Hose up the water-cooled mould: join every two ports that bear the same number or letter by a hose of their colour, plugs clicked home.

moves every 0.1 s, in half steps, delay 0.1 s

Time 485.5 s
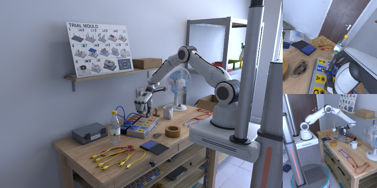C515 R508637608500598480439484422000t525554654i530582657m509564589r485561580l469559573e570523580

R546450488517496523500t505528482i503472480
R544446489517494523500i505472481
R540444489517490523500t505525485i505475484m500501499r500501499
R538442490514488522500t505523487i505477486
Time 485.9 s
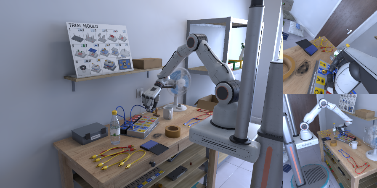C515 R516626606483598494445485418000t524554654i526582657m509564589r485561579l468560572e581505572

R536442491513488520500t505526484i506475483
R533442493511486519500t505529482i506472481
R527440492509484516500t505529482m500499501
R526440493506482511500
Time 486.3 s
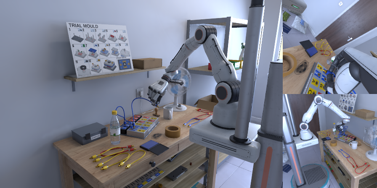C515 R523613605467594501455486412000t524554654i526582656m509565588r485562579l468560572e591494563

R524438494504482507500
R520436496499482503500
R516436496497482499500
R514436497499482498500
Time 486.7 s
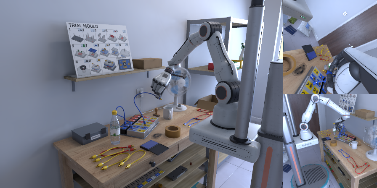C515 R527599604462592499468486406000t525554654i526582657m509564589r485562579l468560572e595490557

R511434496499482498500
R510436497497482499500
R508436498497484499500
R504444500499490498500
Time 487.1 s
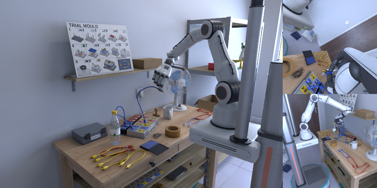C515 R530585603463593495480486403000t525554654i526582657m509564589r485562579l468560572e596488554

R502454499499494498500
R501474497497496499500
hold
hold
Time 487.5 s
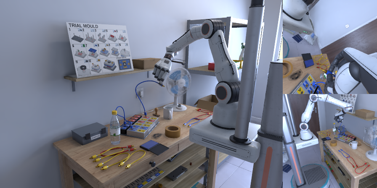C515 R530577603464593493484486402000t525554654i526582657m509564589r485562579l468560572e597487553

hold
hold
hold
hold
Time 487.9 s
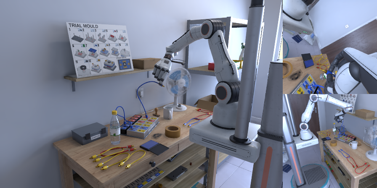C515 R530577603464593492484486402000t525554654i526582657m509564589r485562579l468560572e596487553

hold
hold
hold
hold
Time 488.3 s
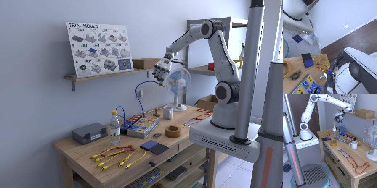C515 R530577603464593492484486402000t525554654i526582657m509564589r485562579l468560572e596487553

hold
hold
hold
hold
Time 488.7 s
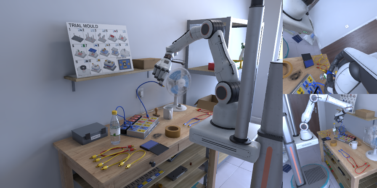C515 R530577603464593492484486402000t525554654i526582657m509564589r485562579l468560572e596487553

hold
hold
hold
hold
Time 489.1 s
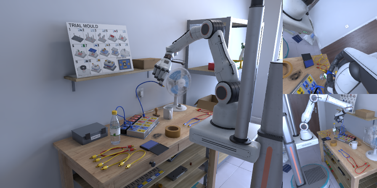C515 R530577603464593492484486402000t525554654i526582657m509564589r485562579l468560572e596487553

hold
hold
hold
hold
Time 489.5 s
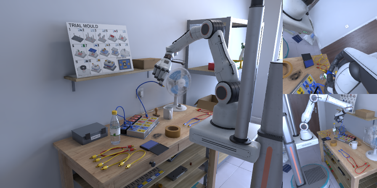C515 R530577603464593492484486402000t525554654i526582657m509564589r485562579l468560572e596487553

Rt506529482
hold
hold
hold
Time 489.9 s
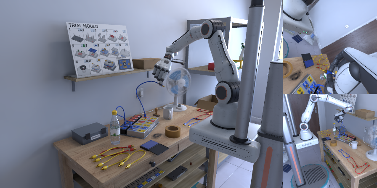C515 R530577603464593492484486402000t525554654i526582657m509564589r485562579l468560572e596487553

hold
hold
hold
hold
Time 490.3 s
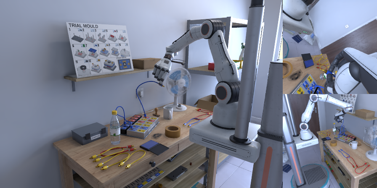C515 R530577603464593492484486402000t525554654i526582656m509564589r485562579l468560572e596487553

hold
hold
hold
hold
